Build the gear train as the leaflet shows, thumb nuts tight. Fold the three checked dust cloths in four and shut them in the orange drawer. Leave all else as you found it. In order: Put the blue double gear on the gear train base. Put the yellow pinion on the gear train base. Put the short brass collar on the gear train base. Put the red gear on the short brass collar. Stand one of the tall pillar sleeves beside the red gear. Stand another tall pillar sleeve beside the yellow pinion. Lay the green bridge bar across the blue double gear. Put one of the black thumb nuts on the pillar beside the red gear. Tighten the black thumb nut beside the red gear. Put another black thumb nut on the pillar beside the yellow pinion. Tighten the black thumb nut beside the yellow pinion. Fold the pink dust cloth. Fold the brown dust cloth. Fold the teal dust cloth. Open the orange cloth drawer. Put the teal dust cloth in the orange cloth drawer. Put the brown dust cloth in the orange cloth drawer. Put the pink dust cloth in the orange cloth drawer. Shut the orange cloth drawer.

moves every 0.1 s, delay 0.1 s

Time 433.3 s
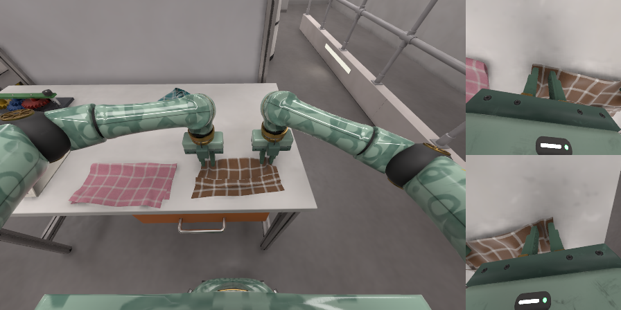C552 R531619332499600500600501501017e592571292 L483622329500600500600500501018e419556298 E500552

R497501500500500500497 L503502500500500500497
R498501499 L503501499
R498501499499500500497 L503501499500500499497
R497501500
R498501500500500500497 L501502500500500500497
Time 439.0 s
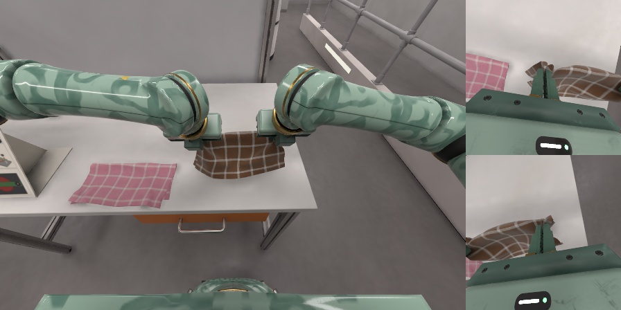C552 R530585327499587550600500502003e601553294 L484588325500587550600499500004e412535297 E500552

hold
hold
hold
hold
hold
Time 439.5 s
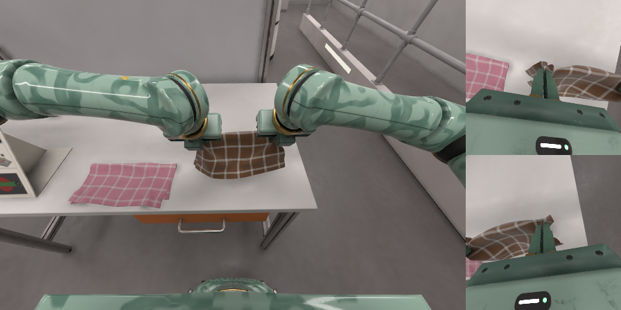C552 R530585327499587550600500502003e601553294 L484588325500587550600499500004e412535297 E500552

hold
hold
hold
hold
hold
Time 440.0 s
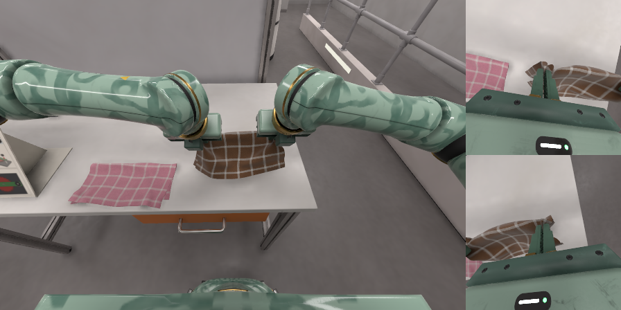C552 R530585327499587550600500502003e601553294 L484588325500587550600499500004e412535297 E500552

hold
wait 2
R500500489496500500500 L500499489497500500500
R500500478492501500500 L500499479493500500500
R500499473491501500500e500489502 L500499475491499501500
R500501476491500500500e500493501 L500501478490499501500
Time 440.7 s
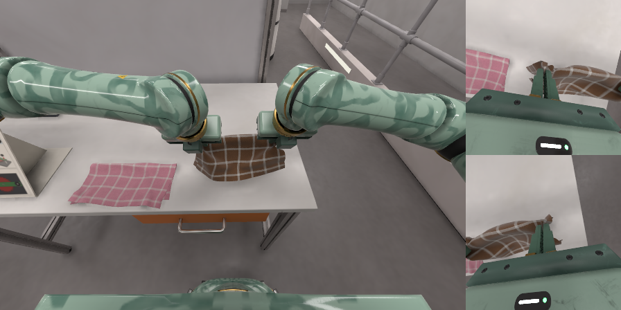C552 R530585322499590544600500501003e602550294 L484588320500590544600499501004e412533297 E500552

R501511493492500500500e499506499 L500511494492500500500
R501521511493500500500e497518498 L500521511494500500500
R500527520494500499500e495525498 L500527521495500500500
R500527522495500499500 L500527522495500500500
R500524519494500500500 L500523520494500499500
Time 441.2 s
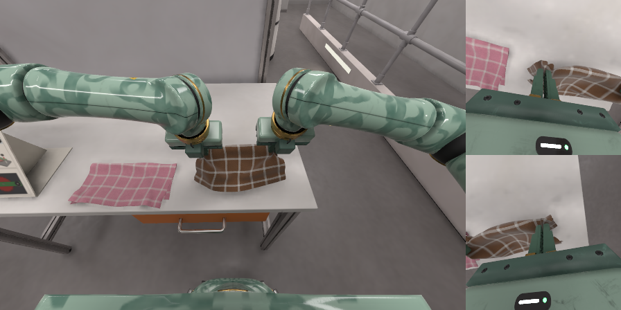C552 R530594323500595532600500501003e600558293 L484596321499595532600501501004e413540297 E500552

R500521517493500500500 L500520518493500499500
R500520517493500500500 L500519518493500499500
R500520518493500500500 L500519518493500500500
R500520517492500500500 L500519517493500500500
R500519517492500500500 L501519517492500499500
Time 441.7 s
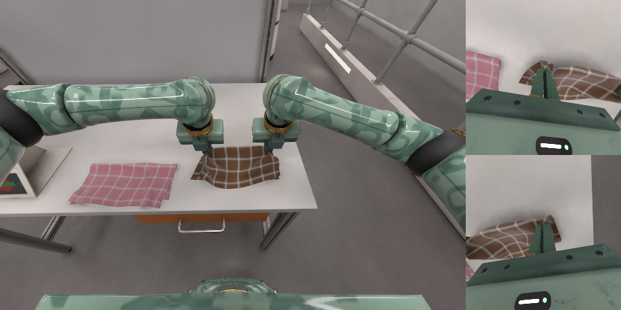C552 R530605333500598519600500501003e595564294 L484608331499598519600501501004e416548298 E500552

R500520517492500500500 L500519518492500499500
R500520518492500500500 L500520519492500500500
R500520519491500500500 L500521519491500500500
R500519518492500500500 L500519518491500499500
R500512511495500500500 L500512511
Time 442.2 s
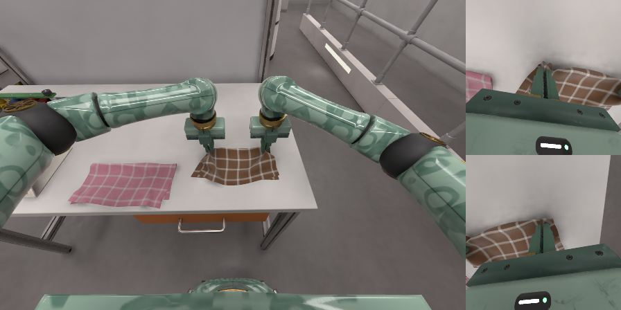C552 R530616343500600502600500501003e585568296 L484619341500600503600500501004e425555300 E500552

R500504503 L500504503499500500500
hold
L500499499
hold
hold
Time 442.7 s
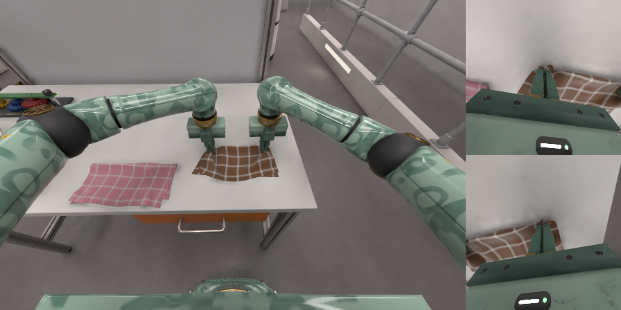C552 R530618345500600499600500501003e584568296 L484621343500600500600500501004e426556300 E500552

hold
R500503500 L500503500
R500505500e498507497 L500505500
R500504500 L500504500
hold
hold
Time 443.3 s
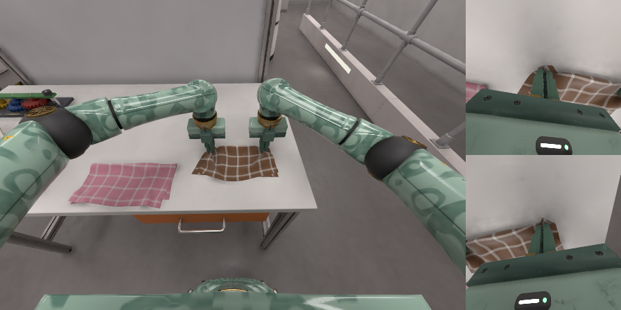C552 R530619345500600500600500501003e583570296 L484622343500600500600500501004e427557300 E500552

hold
R504502499500500500519 L496502500500500500518
R508502499 L492502500
R507501500
L497501499
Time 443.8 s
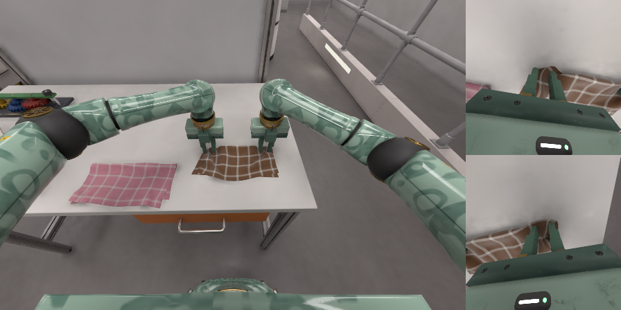C552 R532619345500600500600500501022e585570295 L482622343500600500600500501022e425557300 E500552

hold
hold
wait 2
R505501500500500500518 L495501500500500500518
R508501500 L491501500
R507501499 L493501500
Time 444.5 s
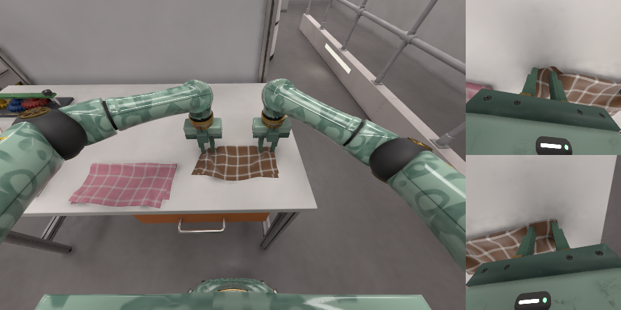C552 R534619345500600500600500500039e586570295 L480622343500600500600500502040e423557299 E500552

hold
hold
hold
hold
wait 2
R500484500 L499483499
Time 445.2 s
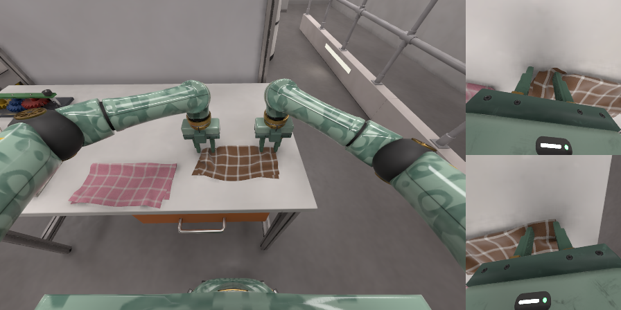C552 R534619345500600500600500500039e587570295 L479622343500600500600500501040e423557299 E500552

R500467500 L499466499
R500457501 L500457500
R500460500 L501460499500501500500
R500474500 L500475499
L500491499
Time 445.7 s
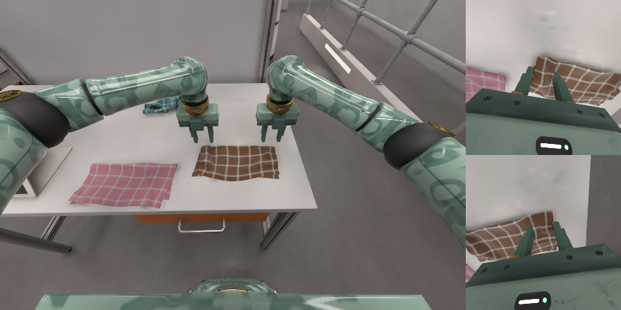C552 R535603345500600500600500501040e589559298 L479605343500600501600500501040e421547300 E500552

hold
hold
hold
hold
B502505500
B506515500
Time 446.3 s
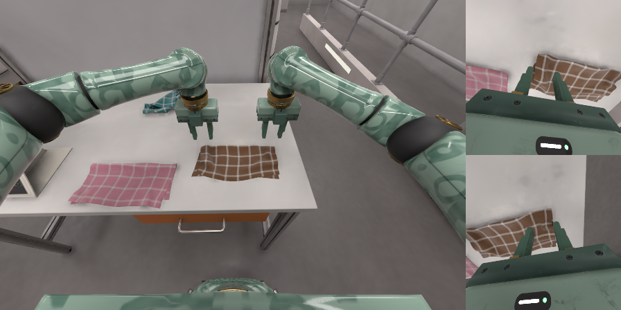C552 R534602345500600500600500501040e588559298 L479605343500600500600500501040e420546300 E500552

B511526501
B514536501
B517543501
B519548501
B520551502
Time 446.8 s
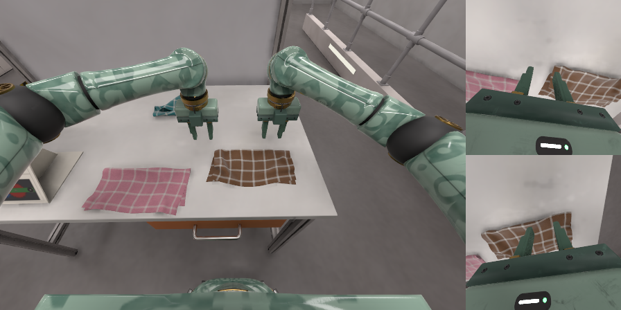C552 R534602345500600500600500501040e586559299 L479605343500600500600500501040e418546301 E500552

B520551502
B519548501
B517542501
B513534501
B509524501
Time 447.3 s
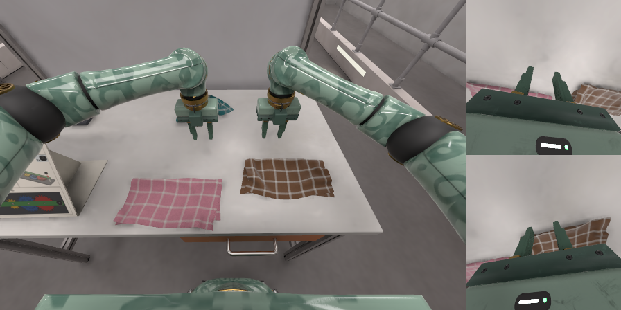C552 R535602345500600500600500501040e587559298 L479605343500600500600500501040e420546300 E500552

B505513500
hold
L502499499500500501500
hold
hold
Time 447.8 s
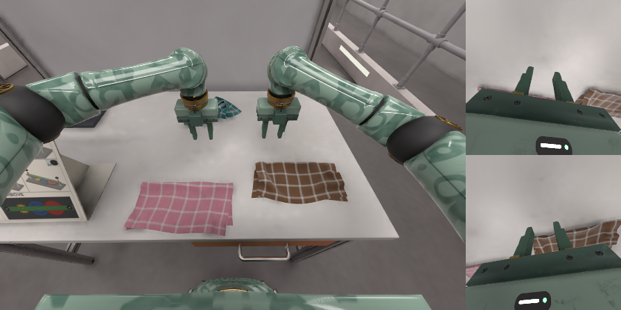C552 R534602345500600500600500501040e588559298 L479605343500600500600500501040e421546300 E500552

hold
hold
R499499503501500500500 L499498502501500500500
R491495520507500500500 L494494517507500500500
R482492538514500500500 L488489534514500500500
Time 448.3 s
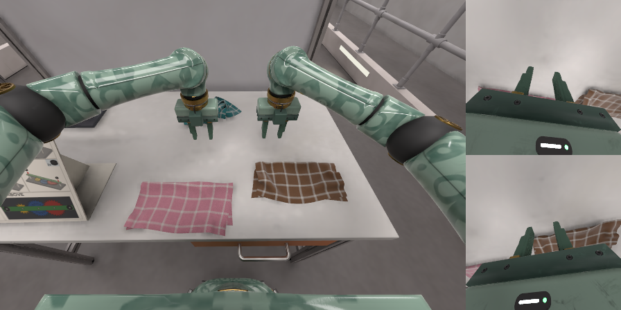C552 R534602346500600501600500501040e586559298 L479604344500600502600500501040e421546300 E500552

R477490548518500500500 L485486543518500500500
R477489549519500500500 L484485545519500500500
R478488549520500500500 L485485544519500500500
R478488550520500500500 L485485544518500500500
R477487550520500500500 L485484544519500500500
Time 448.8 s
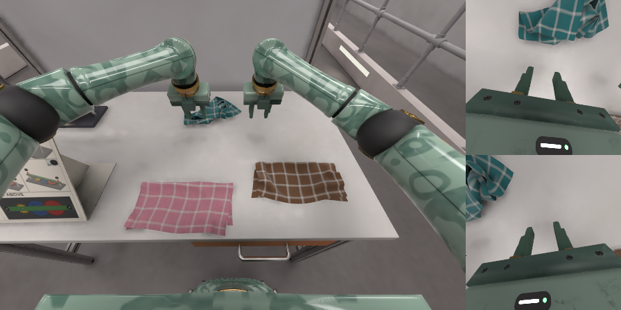C552 R523597371500595531600500500040e570557302 L471598366499595532600500500040e419546300 E500552

R478487546519500500500 L486485541518500500500
R486491529513499500500 L491490526512500500500
R495496511
L501498501
R501499500
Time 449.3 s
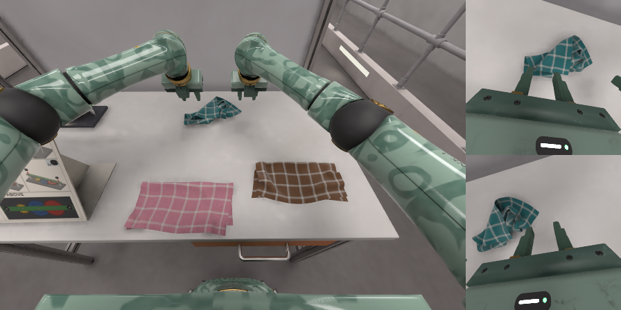C552 R515593386500587550600500500040e561554302 L467593380499587550600501500040e419547299 E500552

hold
hold
L500499499
hold
L500499499501501500490
L503501498502505504500
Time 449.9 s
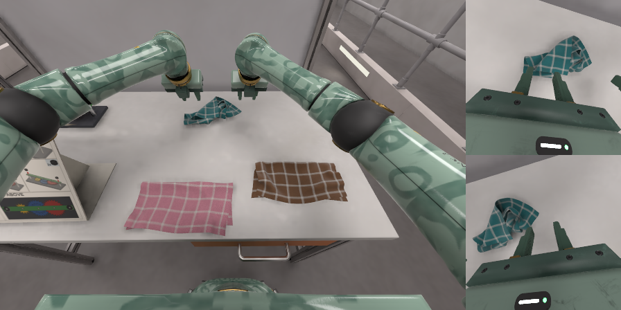C552 R516593387500587550600500500040e561555302 L467593380499587550600501500035e418547299 E500552

L505504496504510508500
L507505494505513511500
L506504494505513511500
L506504495505513511500
L507504495505513511500
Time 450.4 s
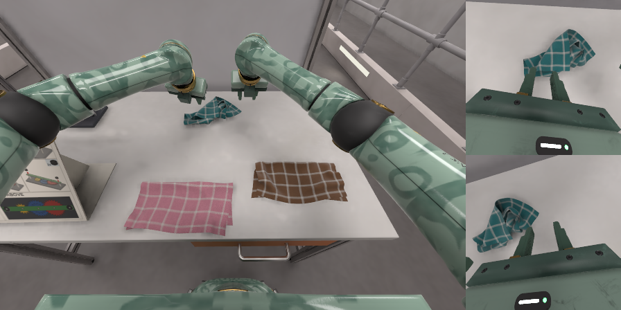C552 R516593387500587550600500500040e561555302 L470595378497582556597517482030e418549299 E500552

L507504494504513511500
L507504494504513511500
L507504495505513511500
L507504495505514511500
L507503495505513511500
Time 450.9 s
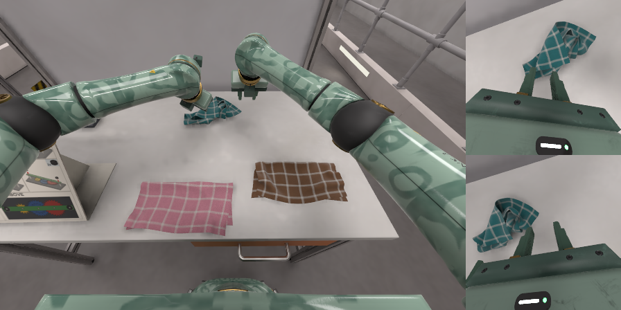C552 R516593387500587550600500500040e561555302 L473597376495577564584538462030e417550298 E500552

L507504494505513511500e499499500
L508504494505513511500
L507504495505513511500
L507504495505513511500
L508504494505513511500
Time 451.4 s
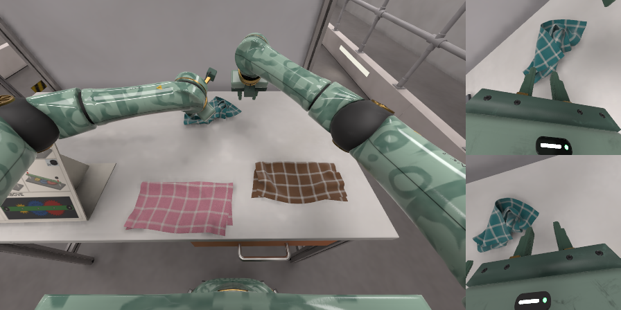C552 R516593387500587550600500500040e561555302 L477600373497570572563557448030e417551298 E500552

L508504494505513511500
L508504495504513511500
L507507500504512511500
L507511504503510511500
L507513506503509512500
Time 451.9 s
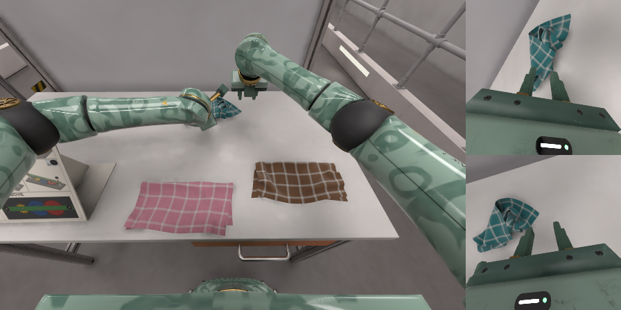C552 R516593387500587550600500500040e561555302 L481603372500564577537571441030e418552299 E500552

L507513506503509512500
L507513506503509512500
L506512506503509511500
L507512506503509511500e512500503
L506511506503508511500
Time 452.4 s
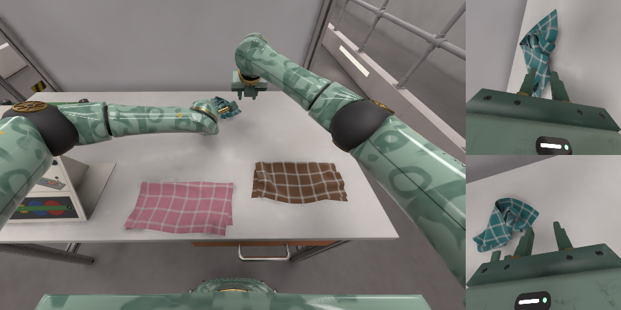C552 R516593387500587550600500500040e561554302 L485610375500560580511580441030e424554300 E500552

L505506503502505507500
hold
L500500499
hold
hold
hold
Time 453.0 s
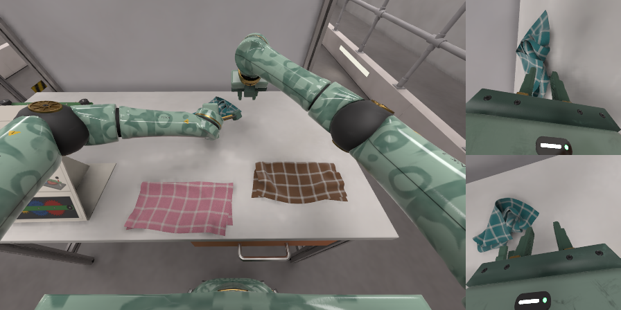C552 R516593387500587550600500500040e561555302 L486613377500558581501581442030e426554301 E500552

L504502506501500500500
L507504512
L507504514
L503500513
L500499513
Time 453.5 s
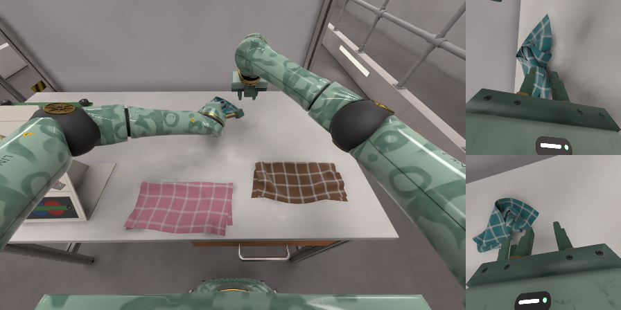C552 R516593387500587550600500500040e561555302 L488614382500557582500582443030e431556301 E500552

L500498512
L500499507
hold
hold
hold
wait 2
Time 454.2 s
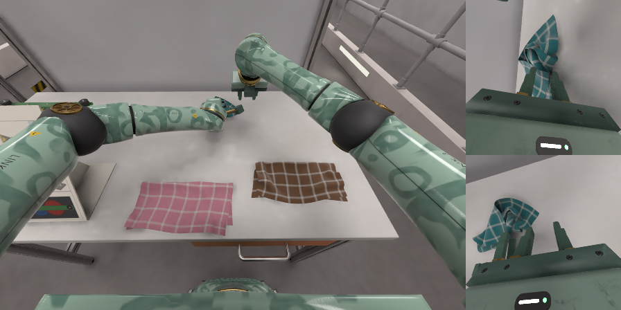C552 R516593387500587550600500500040e561555302 L488614386500557582500582443030e433556302 E500552

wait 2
L500500500
hold
L500500499
hold
L500499500500501500497
L500500502
L499501503500500500497
hold
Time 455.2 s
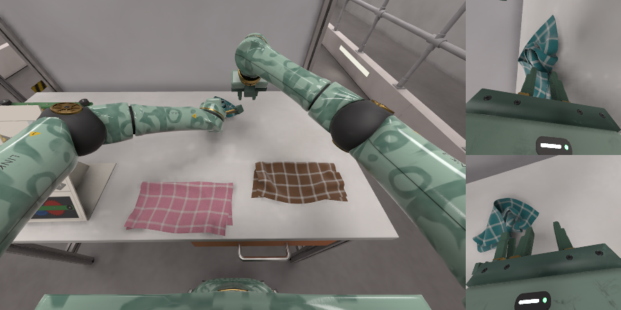C552 R516593387500587550600500500040e561555302 L488614386501557582500582443024e434556302 E500552

L500500500500500500497
L500499500
L500499500501500500497
hold
L500499499500500500497
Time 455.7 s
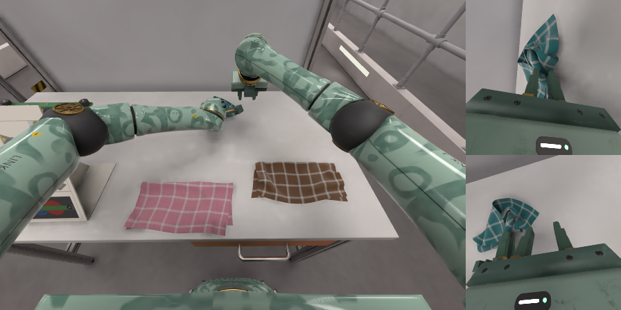C552 R516593387500587550600500500040e561555302 L488615387501557582500582443018e434556301 E500552

hold
L500499500500500500497
L500499500
L500499500500500500497
hold
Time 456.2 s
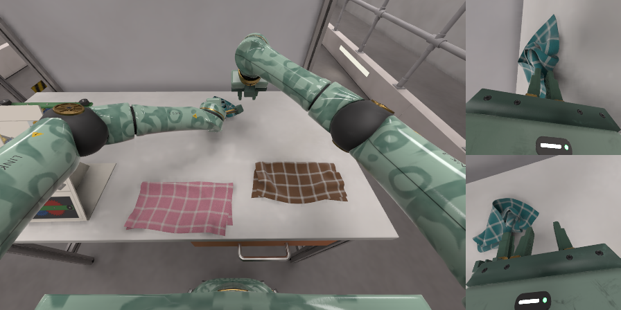C552 R516593387500587550600500500040e561555302 L488615387501557582500582443008e434556301 E500552

L500499499500500500497
L500499499
hold
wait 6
L500498499
L499487495
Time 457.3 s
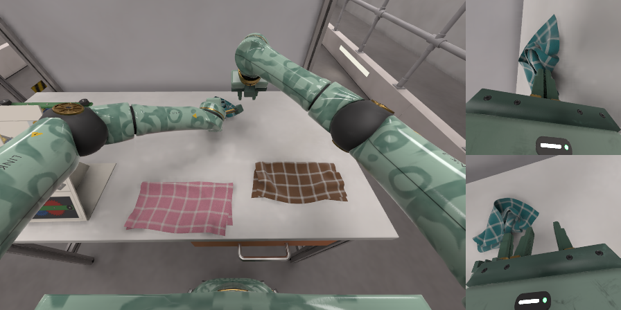C552 R516593387500587550600500500040e561555302 L488614387500557582500582443002e434556301 E500552

L498475492e489484502
L498469490e488480502
L498469489499499501500
L497470484495500501500
L496471480491500500500
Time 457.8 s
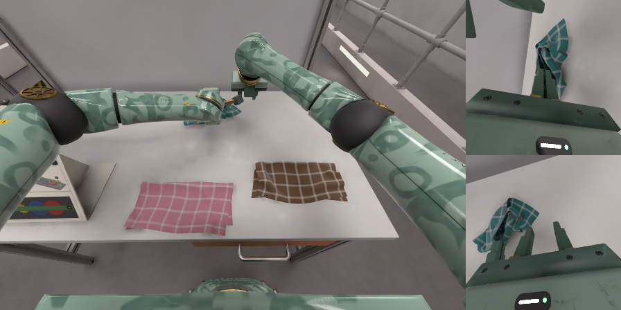C552 R516593387500587550600500500040e561555302 L487600381500559581500581441002e427547302 E500552

L495473477488500500500
L496473476487500500500
L496474476487500501500
L496474476487500501500
L495479475486500500500e493476496
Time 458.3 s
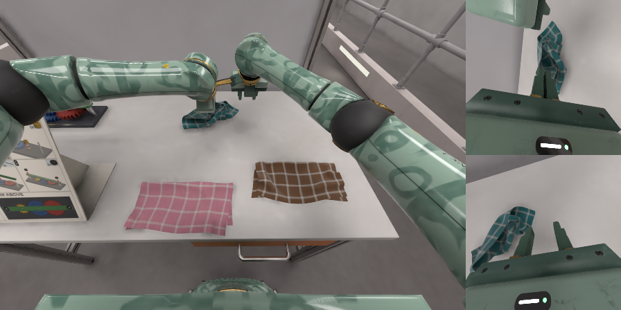C552 R516593387500587550600500500040e561555302 L484587370499575566500566425002e421535300 E500552

L496484474485500500500
L496487473483501500500
L496488473483501500500
L496488473483500500500
L497488475484500501500
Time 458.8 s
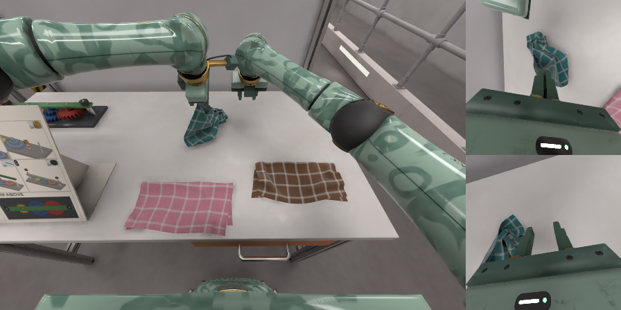C552 R516593387500587550600500500040e561555302 L482580356500590543500543410002e419526298 E500552

L498491483489500501500
hold
L500499498499500500500
hold
hold
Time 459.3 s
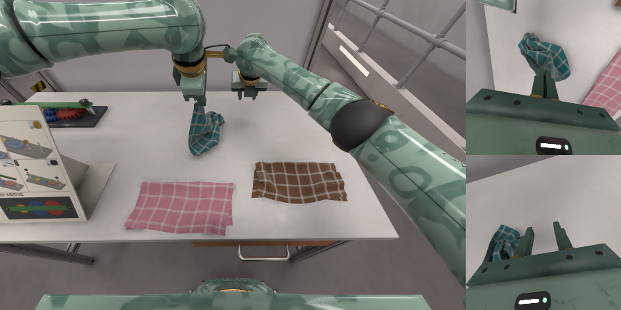C552 R516593387500587550600500500040e561555302 L482578352499594534500534406002e419523298 E500552

hold
hold
hold
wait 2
L500497500499500499500
L501484502497501494500
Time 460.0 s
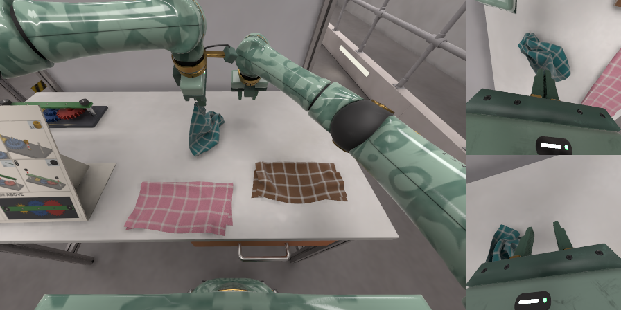C552 R516593387500587550600500500040e561555302 L482577352500594534500534406002e419523298 E500552

L502469504495502488500
L502460504493503485500
L502459505493503484500
L502459505493503484500
L502460505493503485500
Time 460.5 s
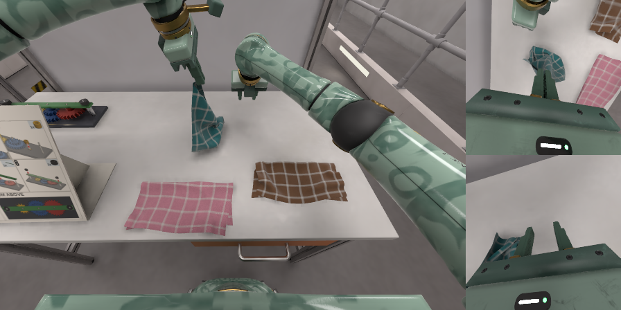C552 R516593387500587550600500500040e561555302 L483559355525594523503523403002e415521296 E500552

L503462502493503485500
L504464499494503485500
L504464497494503484500
L504464497494503484500
L505464498494502485500
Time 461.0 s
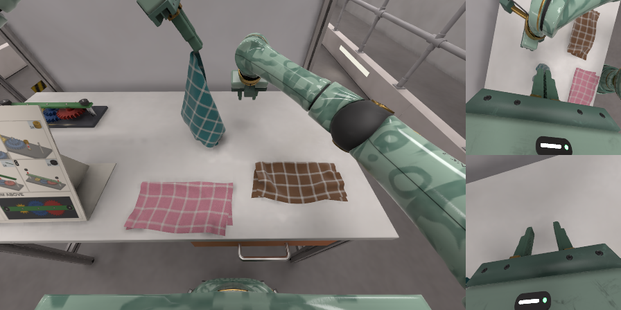C552 R516593387500587550600500500040e561555302 L484540356551585510503510401002e416519296 E500552

L505464498494502485500
Re500500500 L505463497494503484500e510503505
L503466497495503485500e511508506
L502480499496502491500
L501492499
